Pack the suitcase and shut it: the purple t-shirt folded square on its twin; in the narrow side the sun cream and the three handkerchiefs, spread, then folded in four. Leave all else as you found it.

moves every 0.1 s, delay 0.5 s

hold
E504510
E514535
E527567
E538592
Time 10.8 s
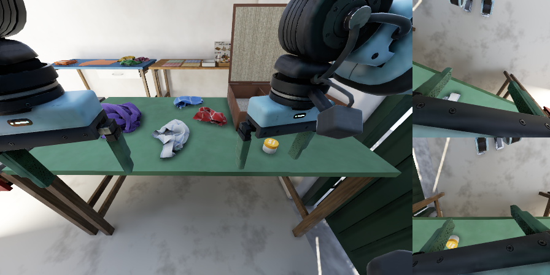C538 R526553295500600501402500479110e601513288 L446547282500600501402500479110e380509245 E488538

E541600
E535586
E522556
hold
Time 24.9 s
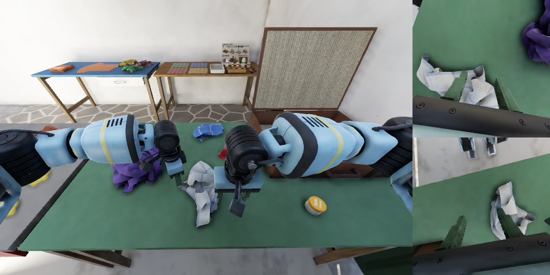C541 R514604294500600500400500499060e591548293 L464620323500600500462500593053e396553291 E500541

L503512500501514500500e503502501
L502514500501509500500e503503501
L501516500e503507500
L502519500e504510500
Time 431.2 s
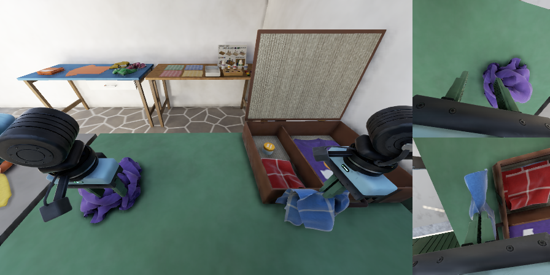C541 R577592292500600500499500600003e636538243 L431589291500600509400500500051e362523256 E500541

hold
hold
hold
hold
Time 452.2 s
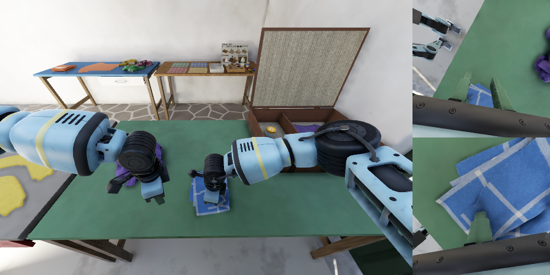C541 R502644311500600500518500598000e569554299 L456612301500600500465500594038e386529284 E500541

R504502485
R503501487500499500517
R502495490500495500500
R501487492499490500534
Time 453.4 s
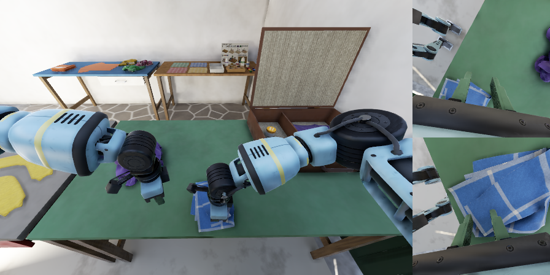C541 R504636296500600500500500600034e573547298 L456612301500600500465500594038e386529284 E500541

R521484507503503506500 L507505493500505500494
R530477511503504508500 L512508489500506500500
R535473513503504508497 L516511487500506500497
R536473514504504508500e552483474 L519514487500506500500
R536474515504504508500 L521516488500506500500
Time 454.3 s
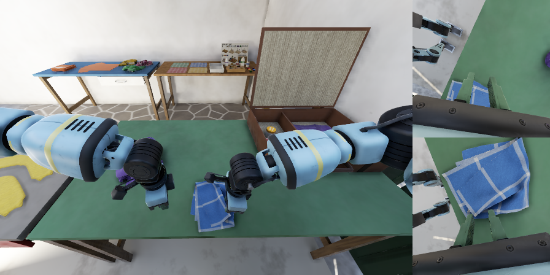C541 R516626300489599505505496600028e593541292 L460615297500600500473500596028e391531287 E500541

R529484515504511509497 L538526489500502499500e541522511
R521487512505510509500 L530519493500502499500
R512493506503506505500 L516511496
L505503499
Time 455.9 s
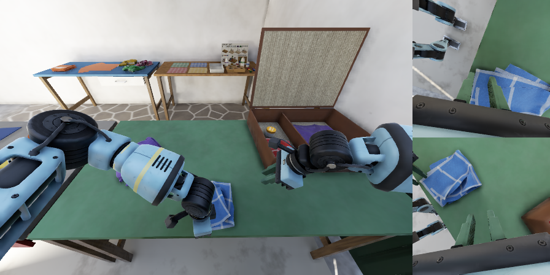C541 R545607314466591525536487593025e628539261 L489640288500600500484500599028e423549299 E500541

L499504502
L499504503499500500493
L499504504
L498504504499500500497
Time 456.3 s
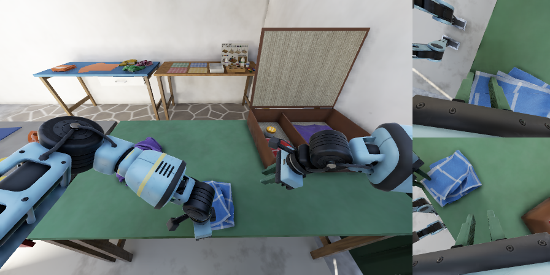C541 R545607314466591525536487593025e628539261 L489644288500600500484500599031e424552299 E500541

L498504506
L498504505500500500495
L499504504
L499504502
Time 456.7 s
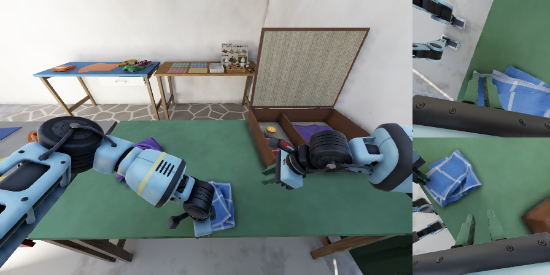C541 R545607314466591525536487593025e628539261 L489644289500600501484499599011e424552299 E500541

hold
L499503502
L499502502
hold
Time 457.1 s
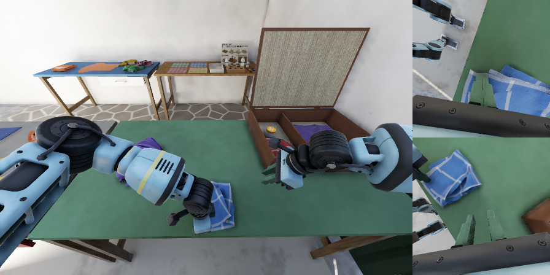C541 R545607314466591525536487593025e628539261 L489644291500600501484499599000e423552299 E500541

L499502501
hold
hold
L497498502500499500510
L496494504500499500520
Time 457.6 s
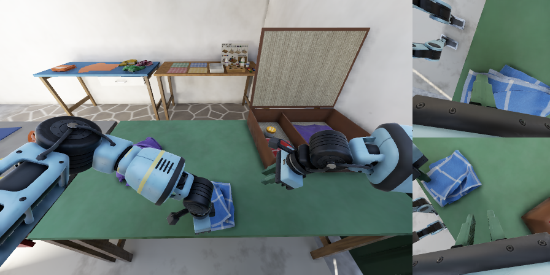C541 R545607314466591525536487593025e628539261 L489644291500600501484500599000e423552299 E500541

L497492505
L498493503499501500511e499492500
L499496500
L500499497500500500508
L501500495
L501500494500500500507
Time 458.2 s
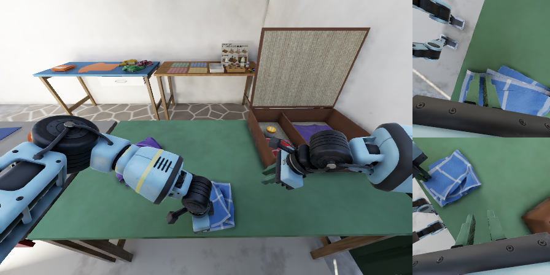C541 R545607314466591525536487593025e628539261 L488643292500600501483499599016e422551299 E500541

L502500494
L501502495
L501505498
L500508499
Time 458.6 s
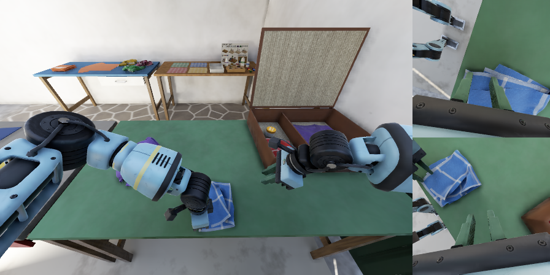C541 R545607314466591525536487593025e628539261 L488641292501600500483500599035e421549299 E500541

L500510500
L500510500
hold
hold
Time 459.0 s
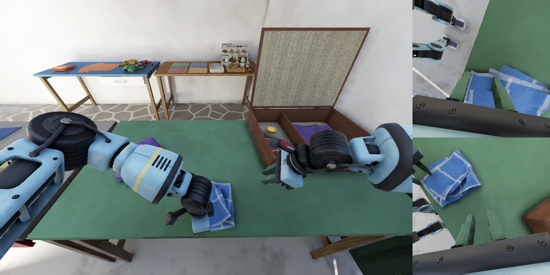C541 R545607314466591525536487593025e628539261 L488641290500600500483500599042e422549299 E500541

hold
L500506499
L500506500499500500492
L499506501
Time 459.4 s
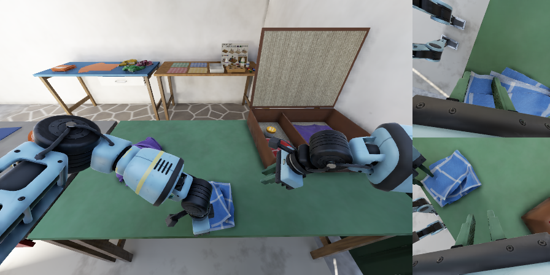C541 R545607314466591525536487593025e628539261 L488644290500600500483500599042e423551299 E500541

L499506501498500500490
L499506502
L499506502498500500494
L499506504
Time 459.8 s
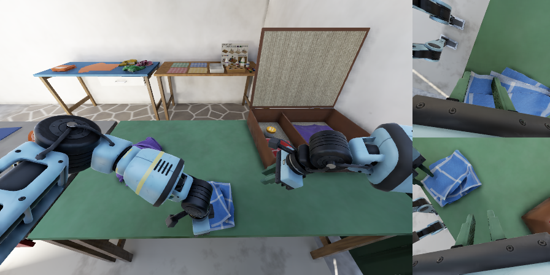C541 R545607314466591525536487593025e628539261 L488644290500600501483499599042e423551299 E500541

L498506504498500500492
L498506506
L498506505499501500496
L498507505
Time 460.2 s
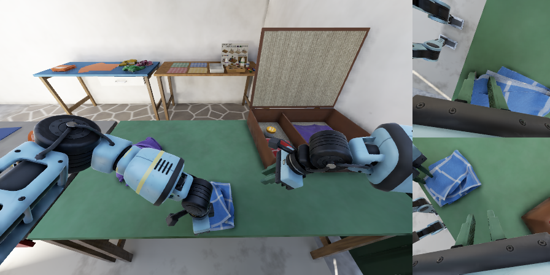C541 R545607314466591525536487593025e628539261 L488644291500600502483498599026e423551299 E500541

L498507504499500500495
L498507504
hold
L498506502
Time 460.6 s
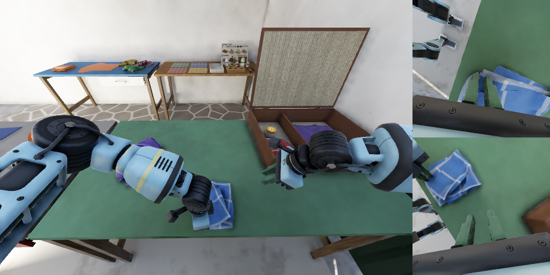C541 R545607314466591525536487593025e628539261 L488644293500600501483499599012e422551299 E500541

L498505502
L498504502
hold
L499503501
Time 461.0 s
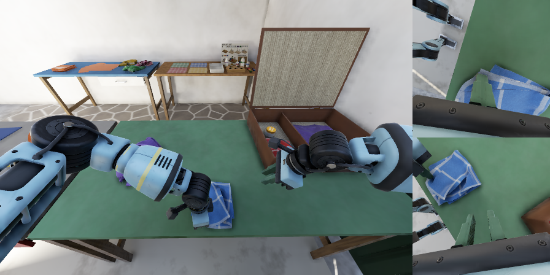C541 R545607314466591525536487593025e628539261 L488644295501600500484500599000e421551299 E500541

hold
hold
L499498501
L498491501500500501520
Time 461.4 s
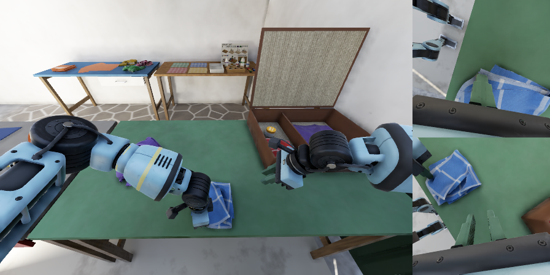C541 R545607314466591525536487593025e628539261 L488644295501600500484500599000e421551299 E500541

L498483501e498486500
L499478501500500500540e496483500
L499478501e494484499
L498482501e495488499
L499489501
L499497500
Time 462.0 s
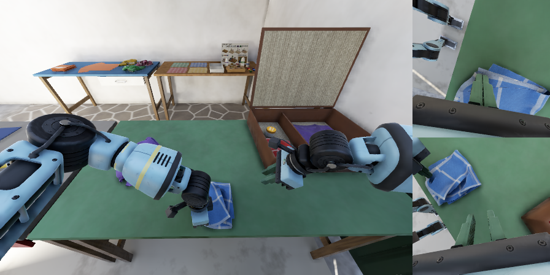C541 R545607314466591525536487593025e628539261 L487641295500600500483500599008e421550299 E500541

hold
hold
L501508493504501500500
L503515486509503500503
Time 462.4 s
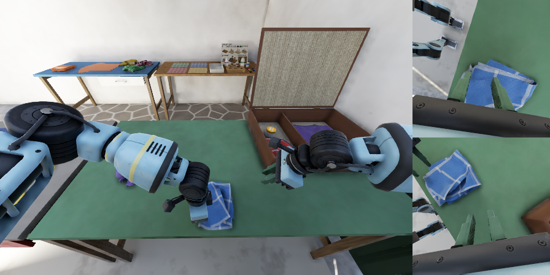C541 R545607314466591525536487593025e628538261 L487632296500600500483500599040e419543298 E500541

L504518484510504500500
L503519487510503500500
L502517492
L500514497
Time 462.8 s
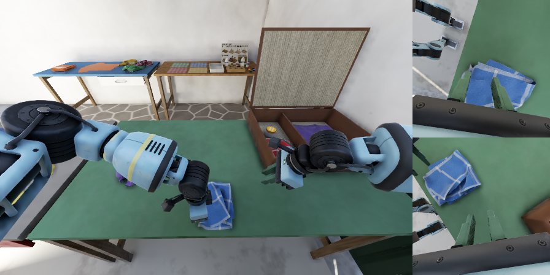C541 R545607314466591525536487593025e628539261 L487632295500600501483499599040e419543298 E500541

L500511500
L500509500
hold
hold
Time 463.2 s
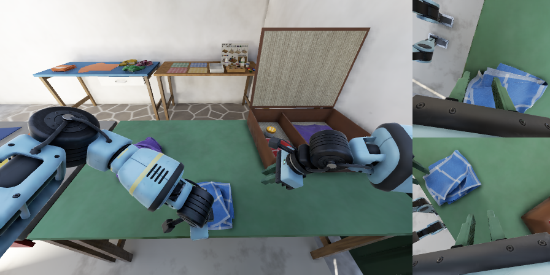C541 R545607314466591525536487593025e628539261 L488639290500599514488486598043e424546299 E500541

L500506501501500500500
hold
hold
L500506502501500500493e503501500
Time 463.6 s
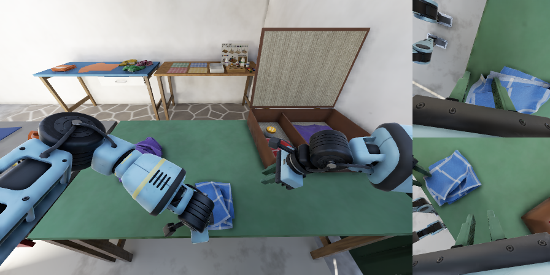C541 R545607314466591525536487593025e628539261 L488643289500599515488485598043e426550299 E500541

L500506503501500499486
L500506506
L499506512503500500491
L499506513
L499505517504499500489
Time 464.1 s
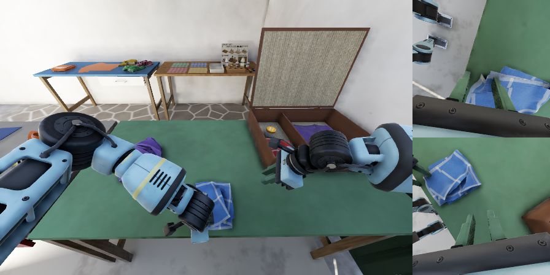C541 R545607314466591525536487593025e628539261 L488643289499599515488485598043e426550299 E500541

L499505517
L499505515503500500492
L499505513
L499505511503500500495
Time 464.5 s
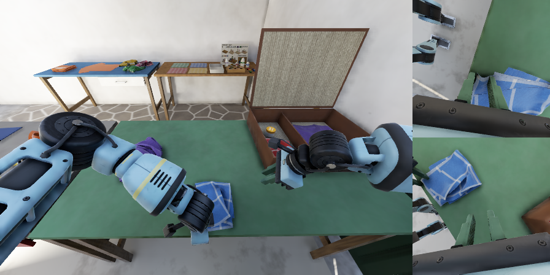C541 R545607315466591525536487593025e628539262 L488644288500599513489488599025e426550300 E500541

L499505510503500500495
hold
hold
hold
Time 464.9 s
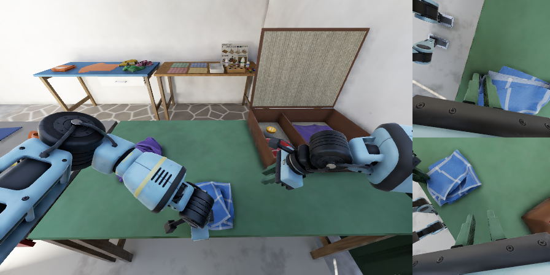C541 R545607315466591525536487593025e628539262 L488644290500599513489487599011e426549300 E500541

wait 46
L499504508
L499503508
hold
L499502505
hold
hold
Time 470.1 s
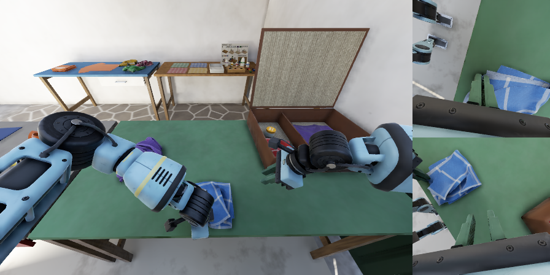C541 R545607315466591525536487593025e628539262 L488644292500599514489486598003e425549300 E500541

L499495505499500500500
L498487506497500500500
L498478505496500499500
L497474504496500500500
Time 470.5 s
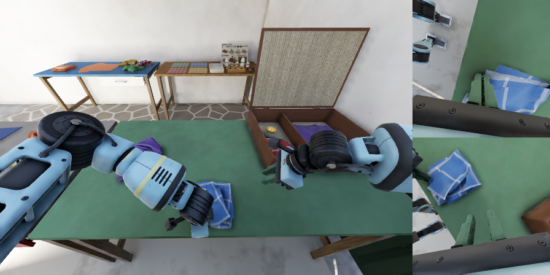C541 R545607314466591525536487593025e628539261 L488644292500599515489485598003e425549299 E500541

L495470507e490477498
L493467510498500500500e487474496
L490463514
L487459517499501500500
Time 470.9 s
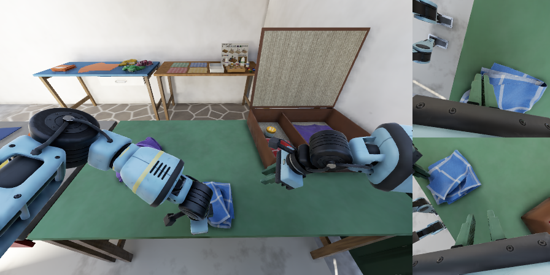C541 R545607314466591525536487593025e628539261 L487640293500599512489488599003e424547299 E500541

L485458518
L485458519
L484459520499500501500e481479489
L485463519e484479489
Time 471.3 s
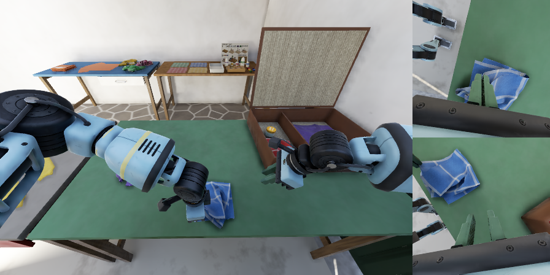C541 R545607314466591525536487593025e628539261 L485626297500600508489492599003e418538298 E500541

L487469516499501500500
L490476512499501500500
L494487507
L498496502
